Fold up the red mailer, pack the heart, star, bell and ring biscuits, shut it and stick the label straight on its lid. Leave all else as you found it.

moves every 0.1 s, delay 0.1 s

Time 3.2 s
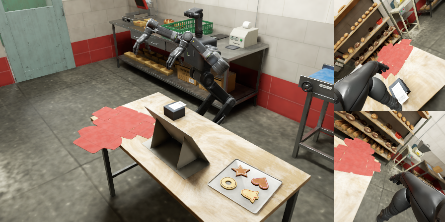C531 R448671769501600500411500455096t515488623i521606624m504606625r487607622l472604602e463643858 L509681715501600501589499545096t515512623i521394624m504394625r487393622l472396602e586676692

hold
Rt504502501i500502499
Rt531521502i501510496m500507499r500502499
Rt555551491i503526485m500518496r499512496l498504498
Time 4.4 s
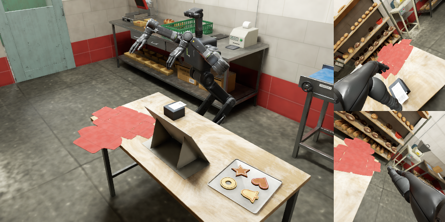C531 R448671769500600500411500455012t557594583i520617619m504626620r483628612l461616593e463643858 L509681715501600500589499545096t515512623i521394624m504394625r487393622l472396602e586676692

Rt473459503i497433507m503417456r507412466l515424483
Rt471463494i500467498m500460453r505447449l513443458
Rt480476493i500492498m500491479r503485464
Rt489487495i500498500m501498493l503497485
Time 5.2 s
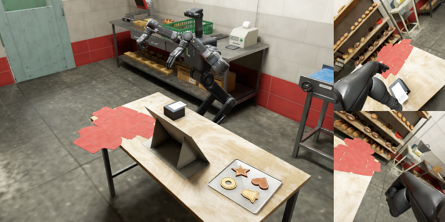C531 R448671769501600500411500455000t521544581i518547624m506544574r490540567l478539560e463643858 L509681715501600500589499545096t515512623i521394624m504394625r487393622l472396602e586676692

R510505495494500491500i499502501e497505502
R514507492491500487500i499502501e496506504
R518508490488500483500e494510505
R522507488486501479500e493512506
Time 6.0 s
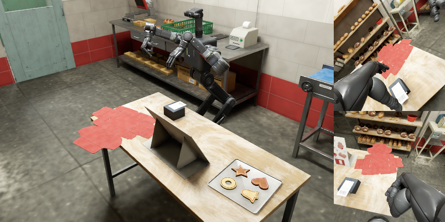C531 R467674758553577466419535454000t521544580i517547624m506543574r490540567l478539560e458652863 L509681715501600500589499545096t515512623i521394624m504394625r487393622l472396602e586676692

R528479488480509455500e491523514
R523471490481511451500e492523513
R514463494482513446500e492527516
R502456498483514441500e493526518
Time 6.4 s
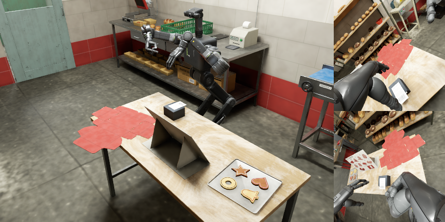C531 R477664752578528444442565451000t521544580i517547624m506543574r490540567l478539560e455659866 L509681716501600500589499545096t515512623i521394624m504394625r487393622l472396602e586676692

R488454503485515438500e494528518
R472454508487516435500e495530519
R457460513489516431500e496532518
R442468518490515429500e498529520 L500498501
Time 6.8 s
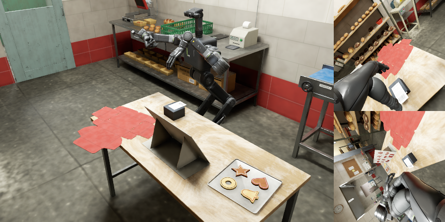C531 R467641753545445430508581442000t521544580i517547624m506543574r490540567l478539560e453673876 L509681715501600500589499545096t515512623i521394624m504394625r487393622l472396602e586676692

R431482522491514428500e500528521
R424498527492514427500
R422514531493513426500
R423532534493513426500
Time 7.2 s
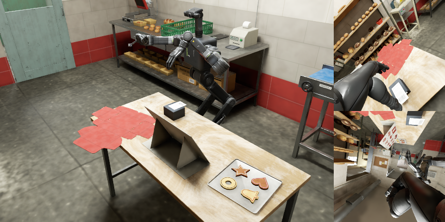C531 R438637761473430434556545430000t521544580i517547624m506543574r490540567l478539560e453680882 L509681715501600500589499545096t515512623i521394624m504394625r487393622l472396602e586676692

R429547536493513428500
R440559537494513431500
R452569538494512433500e508522521
R466574538495513436500e509522521
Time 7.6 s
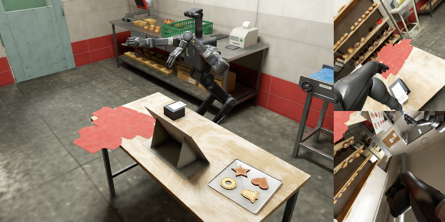C531 R408660776415487448553478418000t521544580i517547624m506543574r490540567l478539560e455689892 L509681715501600500589499545096t515512623i521394624m504394625r487393622l472396602e586676692

R481576536496513440500e509519519
R493573535497513443500e509514519
R503569534498513446500e510512519
R510563533499513451500e509510516
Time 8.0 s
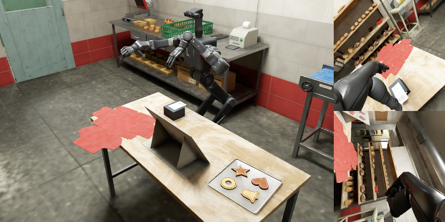C531 R401693790426556462504447415000t521544580i517547624m506543574r490540567l478539560e458697900 L509681716501600500589499545096t515512623i521394624m504394625r487393622l472396602e586676692

R514557533501513456500e509509515
R514550533504513463500e508508513
R512539530505512471500e506505510
R510531528506511476500e505504508
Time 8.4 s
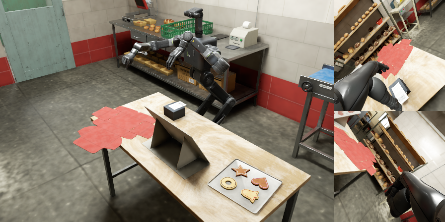C531 R407717804464590474460460417000t521544580i517547624m506543574r490540567l478539560e462701907 L509681716501600500589499545096t515512623i521394624m504394625r487393622l472396602e587676692

R509524524506510481500e504503506
R507518520505508486500e503502505
R506513514504506490500e502502503
R504508510502503493500
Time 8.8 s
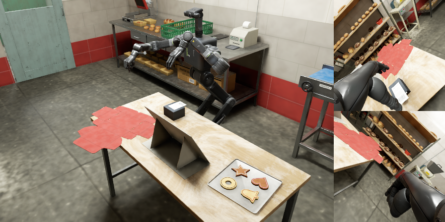C531 R411728814485598484442479422000t521544580i517547624m506543574r490540567l478539560e464703910 L509681716501600500589499545096t515512623i521394624m504394625r487393622l472396602e587676692

R502503505501502497500
R501501502501501499500
hold
hold
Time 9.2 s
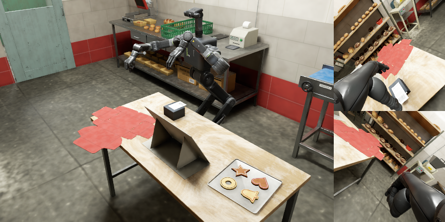C531 R412729815489598486439483423000t521544580i517547624m506543574r490540567l478539560e464703910 L509681716501600500589499545096t515512623i521394624m504394625r487393622l472396602e587676692

hold
hold
R501498501
hold
R501498501
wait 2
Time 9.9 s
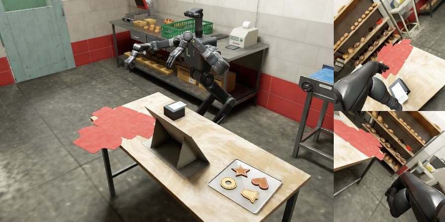C531 R412729816489599487439483423000t521544580i517547624m506543574r490540567l478539560e464703910 L509681716501600500589499545096t515512623i521394624m504394625r487393622l472396602e587676692

Lt503498501i500498499
Lt530479502i501490496m500493499r500498499
Lt555449491i503474485m500482496r499488496l498497498
Lt554422471i505467477m500469489r497480491l494491493
Lt519413454i505473478m500464480r496469480l490483485
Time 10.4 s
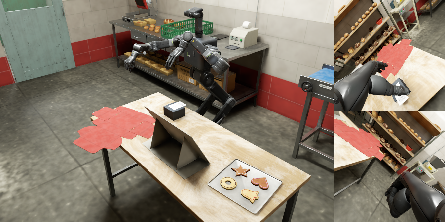C531 R412729816489599487439483423000t521544580i517547624m506543574r490540567l478539560e464703910 L509681716501600500589499545085t561479621i523378616m504380623r487385619l471395602e587676692

Lt488434461i503483483m500477485r496476483l491484485
Lt479465479i501493492m501489490r498487489l494490489
Lt489489494i499500500m501495496r499499499l497498497
Lt495503504i494520517m500515512r500508506l498498498
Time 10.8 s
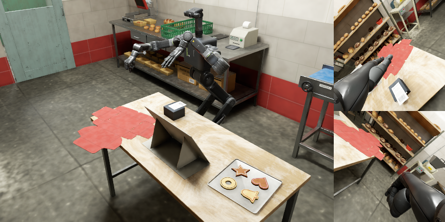C531 R412729816489599487439483423000t521544580i517547624m506543574r490540567l478539560e464703910 L509681716501600500589499545031t562400577i526359600m504350605r483358601l462380589e586676692

Lt493517511i491552528m499564520r502539519l501517511
Lt484531511i493577521m500598491r505584504l509557511
Lt473541502i496565507m502582455r506587466l516577484
Lt472539496m507539453r505555450l513556460
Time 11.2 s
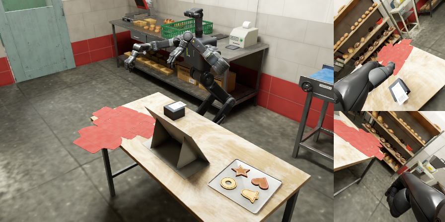C531 R412729816489599487439483423000t521544580i517547624m506543574r490540567l478539560e464703910 L509681716501600500589499545000t548422588i517424629m501437612r485427616l467423605e587676692

Lt479526493i500515497m502508480l510521461
Lt491510495m500501494
Lt496505497i501504499m500500497r501500494l501500494
Lt497503499i501504499r500500495 B500499501
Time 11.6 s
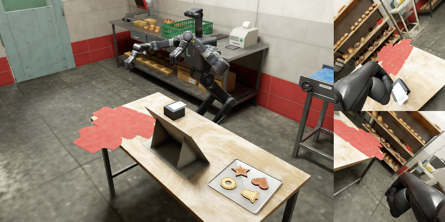C531 R412729816489599487439483423000t521544580i517547624m506543574r490540567l478539560e464703910 L509681716501600500589499545000t524453581i517449625m507456577r490460570l477462561e587676692

Li501504499 B500497505
Lr500500499 B500493511
Li499500500 B500488518
Li500499500 B500483524
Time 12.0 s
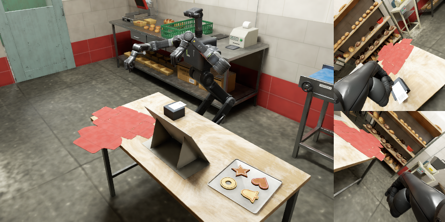C531 R412729814489599487441483421000t521544580i517547624m506543574r490540567l478539560e462703910 L511681716501600501588499547000t521456581i518453624m506456575r490460566l478461560e588676694

B501479530
B501475535
Li500501500 B501471541
Li500502500 B501468547
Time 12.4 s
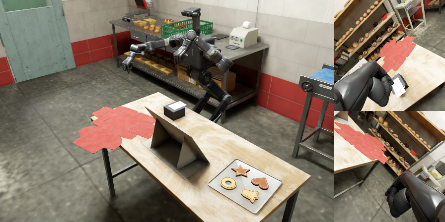C531 R408729807491599485450483415000t521544580i517547624m506543574r490540567l478539560e447703908 L517681720501600501583499556000t521456581i518452624m506456575r490460566l478461560e597676708

Li500501500 B502464552
Li500499500 B502461557
B502458561
B503455566
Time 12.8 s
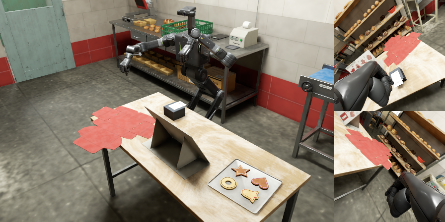C531 R406729797493599484462483409000t521544580i517547624m506543574r490540567l478539560e432703903 L526681727501600501574499568000t521456581i518454624m506456575r490460566l478461560e606676723

Li499498501 B503451570
Li499498501 B503450573
B503447577
B504445579
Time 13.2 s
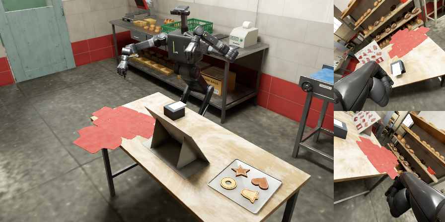C531 R404729782497599483482483403000t521544580i517547624m506543574r490540567l478539560e408703892 L537681739500600501558499582000t521456581i517453624m506456575r490460566l478461560e615676751

B504443582
B505443583
B505442585
B505441586
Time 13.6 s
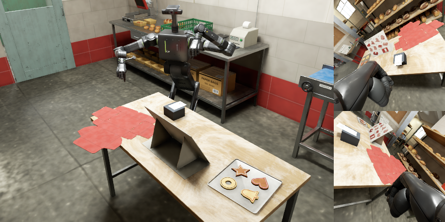C531 R406729764501598483507483402000t521544580i517547624m506543574r490540567l478539560e384703872 L545681755500600501536499593000t521456581i517453624m506456575r490460566l478461560e618676785

B504441586
B504440588
B505440587
B505441585
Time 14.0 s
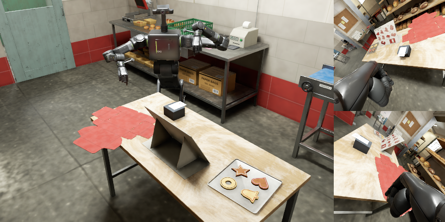C531 R413729747505599484531483407000t521544580i517547624m506543574r490540567l478539560e364703846 L550681774500600501511499599000t521456581i517453624m506456575r490460566l478461560e613676822

B504442584
B504443583
B504445580
B504447576
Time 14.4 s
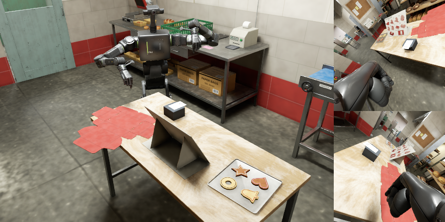C531 R424729733509599486554483417000t521544580i517547624m506543574r490540567l478539560e351703815 L549681792500600501486499599000t521456581i517453624m506456575r490460566l478461560e599676855

B504449574
B503451572
B503454567
B502457562
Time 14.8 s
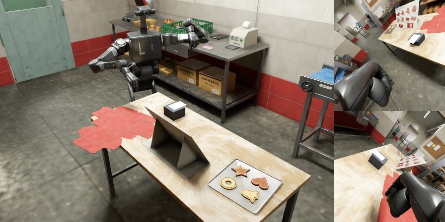C531 R436729722512599488570483431000t521544580i517547624m506543574r490540567l478539560e347703787 L545681808500600501465499594000t521456581i517453624m506456575r490460566l478461560e579676880

B502460558
B502464553
B502467548
B501471543
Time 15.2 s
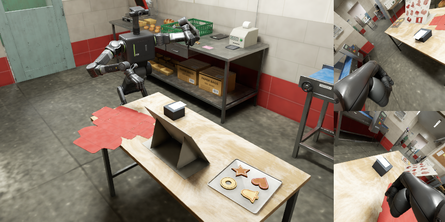C531 R446729716514599490581483444000t521544580i517547624m506543574r490540567l478539560e348703764 L540681819500600501449499586000t521456581i517453624m506456575r490460566l478461560e561676896

B501474537
B501478531
B500483525
B500487519
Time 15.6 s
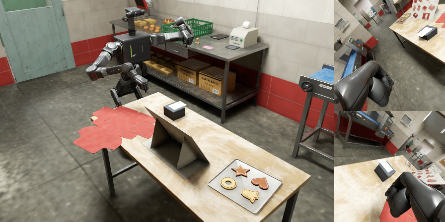C531 R453729713515599492586483453000t521544580i517547624m506543574r490540567l478539560e351703750 L535681825500600501441499580000t521456581i517453624m506456575r490460566l478461560e547676905

B500491513
B500495507
B500497502
B501492499
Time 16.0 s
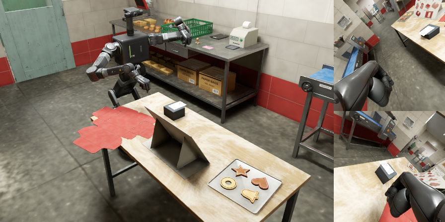C531 R456729712515599492588483456000t521544580i517547624m506543574r490540567l478539560e353703744 L534681827500600501438499578000t521456581i517453624m506456575r490460566l478461560e542676908

B501482499
B501473500
B502464500
B503456500
